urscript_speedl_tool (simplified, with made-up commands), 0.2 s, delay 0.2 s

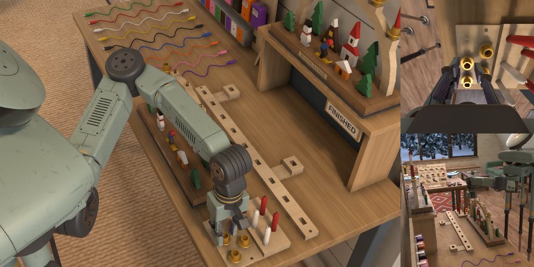R 68 950 648, 0 100 0, 91 0 42, 31. Base. Camera 1004, 0 69 72, 100 -1 0

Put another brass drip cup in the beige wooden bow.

speedl(in_tool([-0.002, -0.001, 0.007, 0.00, 0.00, 0.00]), a=5)
rq_move(255)
set_base([0.000, 0.000, 0.00])
